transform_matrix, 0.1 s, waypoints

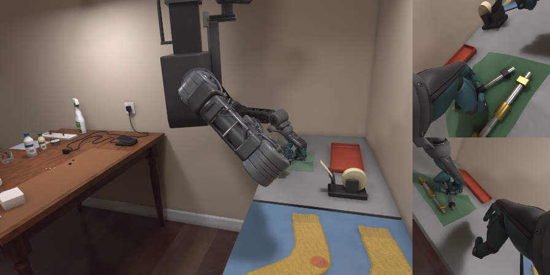R 342 -80 62, 16 0 -99, 98 6 16, 29, tips 16 17 107, 16 77 108, 6 44 74, -10 41 66. L 459 85 -4, 1 1 -100, -74 68 0, 4, tips 17 -31 106, 19 -58 107, 7 -43 72, -10 -40 64. Base. Camera 96 -1162 561, -4 95 -32, 100 2 -8
right matrix: -0.060 0.985 0.164 0.342 0.998 0.060 0.003 -0.080 -0.007 0.164 -0.986 0.062; gripper: 0.029; thumb: 0.016 0.017 0.107; index: 0.016 0.077 0.108; middle: 0.006 0.044 0.074; ring: -0.010 0.041 0.066
left matrix: -0.677 -0.736 0.008 0.459 -0.736 0.677 0.011 0.085 -0.013 0.001 -1.000 -0.004; gripper: 0.004; thumb: 0.017 -0.031 0.106; index: 0.019 -0.058 0.107; middle: 0.007 -0.043 0.072; ring: -0.010 -0.040 0.064
base: 0.000 0.000 0.000

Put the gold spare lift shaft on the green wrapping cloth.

right matrix: -0.048 0.985 0.167 0.343 0.999 0.048 0.006 -0.080 -0.002 0.167 -0.986 0.062; index: 0.015 0.077 0.108
left matrix: -0.677 -0.736 0.008 0.459 -0.736 0.677 0.011 0.086 -0.013 0.002 -1.000 -0.004; gripper: 0.000; thumb: 0.018 -0.037 0.104; index: 0.020 -0.052 0.105; middle: 0.007 -0.043 0.069; ring: -0.010 -0.040 0.061
base: 0.000 0.000 -0.001
